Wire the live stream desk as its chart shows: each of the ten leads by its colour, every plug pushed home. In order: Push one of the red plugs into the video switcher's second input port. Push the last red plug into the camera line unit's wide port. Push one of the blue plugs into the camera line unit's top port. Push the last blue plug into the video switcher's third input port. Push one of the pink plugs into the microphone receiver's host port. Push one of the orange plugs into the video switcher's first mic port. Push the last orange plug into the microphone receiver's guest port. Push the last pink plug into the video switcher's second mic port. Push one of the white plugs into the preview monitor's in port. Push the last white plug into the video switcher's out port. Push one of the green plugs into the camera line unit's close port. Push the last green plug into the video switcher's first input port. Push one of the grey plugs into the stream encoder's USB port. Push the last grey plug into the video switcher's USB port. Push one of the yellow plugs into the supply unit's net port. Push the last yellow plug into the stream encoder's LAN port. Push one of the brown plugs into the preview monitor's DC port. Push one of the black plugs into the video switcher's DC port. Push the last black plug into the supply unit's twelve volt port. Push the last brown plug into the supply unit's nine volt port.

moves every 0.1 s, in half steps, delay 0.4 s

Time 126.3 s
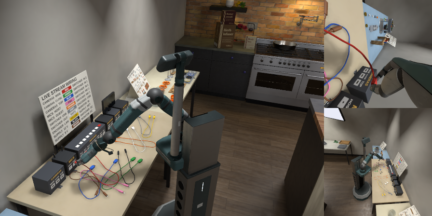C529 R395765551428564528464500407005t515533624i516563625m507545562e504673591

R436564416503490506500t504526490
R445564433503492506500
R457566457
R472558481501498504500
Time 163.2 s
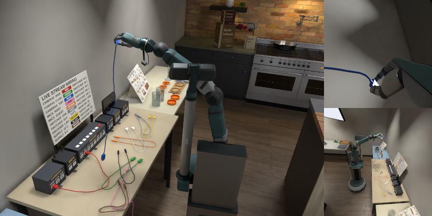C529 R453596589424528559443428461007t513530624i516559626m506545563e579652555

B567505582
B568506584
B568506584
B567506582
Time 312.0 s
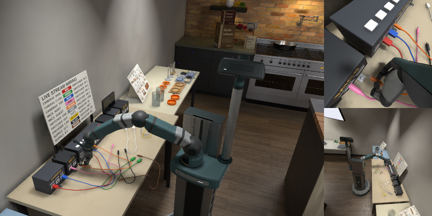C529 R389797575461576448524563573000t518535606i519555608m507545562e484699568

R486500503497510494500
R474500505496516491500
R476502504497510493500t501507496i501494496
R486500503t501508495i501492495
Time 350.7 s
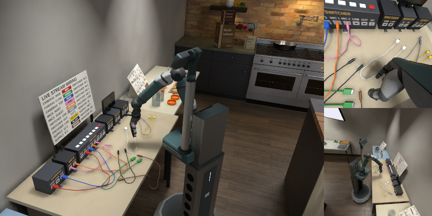C529 R468773635515581443472558576021t515522624i516572626m506544574e538655636

R494510556511454524500
R493514571520440531500
R492516579529434533500
R493518581536432532500
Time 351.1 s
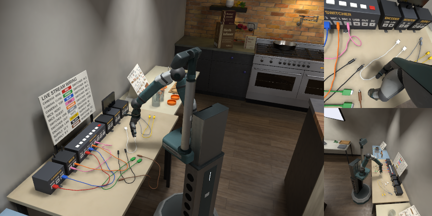C529 R468773636516582444468557575021t515522624i516572626m506544574e538655636

R495518580544432528500
R495518582551432525500
R495520582559434522500
R497522580564438518500
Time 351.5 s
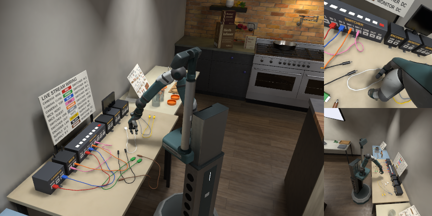C529 R466776651517592464429537560021t515522624i516572626m506544574e539655640

R499524580570440515500
R498526578573446511500
R497530574572454507500
R500532563566464504500
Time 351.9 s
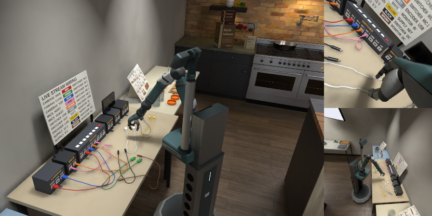C529 R464781669507599507403506524021t515522624i516572626m506544574e538655643

R500530543545478502500
R502526522522490500500
R502516510510496500500
hold
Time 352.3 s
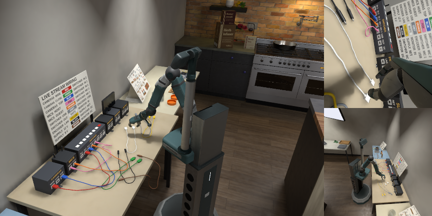C529 R462786687487583555402496483021t515522624i516572626m506544574e529660651

hold
hold
R494514521498506500500
R488528545496510501500
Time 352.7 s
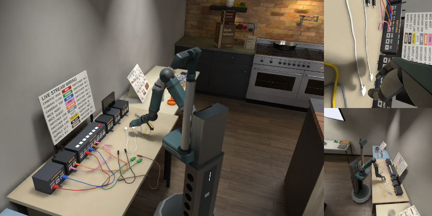C529 R462790693480569570404500472021t515522624i516572626m506544574e521666656

R486542556496512499500
R487546551496510501500
R492538532498506500500
R499524514
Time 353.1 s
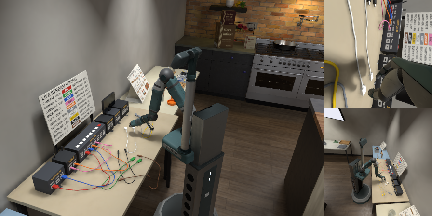C529 R462792695481569570404500473021t515522624i516572626m506544574e520668657

R501510504
R500502502
R500500500500500500500
R500500500
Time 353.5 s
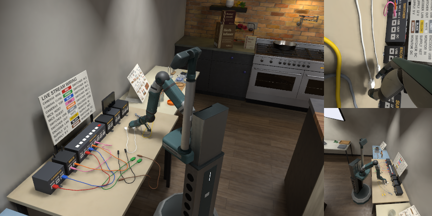C529 R459801705486571569402500480021t515522624i516572626m506544574e514675665

Rt500505500i500494500
hold
Rt500505500i500494499
Rt500504500i500494499
Rt500504500i500494500
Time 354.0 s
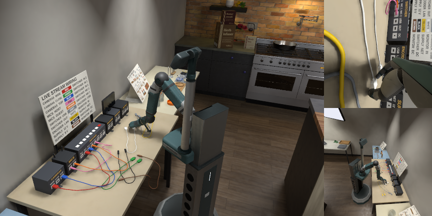C529 R459802705486571569402500481021t515522624i516572626m506544574e513677666

Rt500504500i500496500
Rt500504500i500496500
Rt500504499i500495499
Rt501514496i502485495m500500497
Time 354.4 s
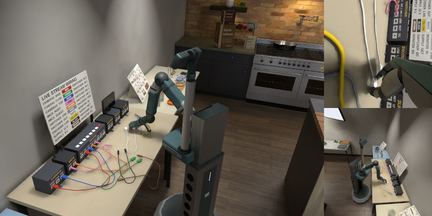C529 R459802705486571569402500481013t515527624i516565625m506544574e513677666

Rt502524491i504476490
Rt503526490i505475489m500500497
Rt502527490i505474489m500500497
Rt502526490m500500497
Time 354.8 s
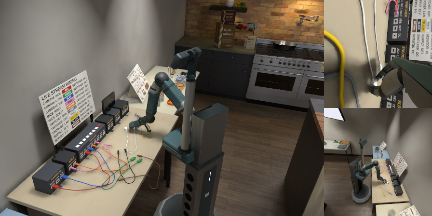C529 R459802705486571569402500480008t515529624i515562626m506544574e513677666

Rm500500497
Rm500500497
hold
R500498500i505474488m500500497
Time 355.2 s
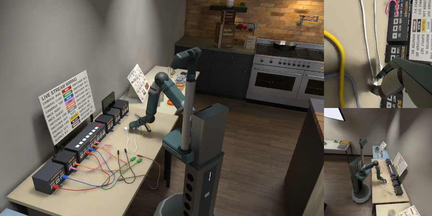C529 R459802705486571569402500480006t516531624i515560625m507544570e513677666

R501486496
R502470489500498500500m500500497
R505448481500496498500
R505428473497496493500m500501497
R506406464491494485500
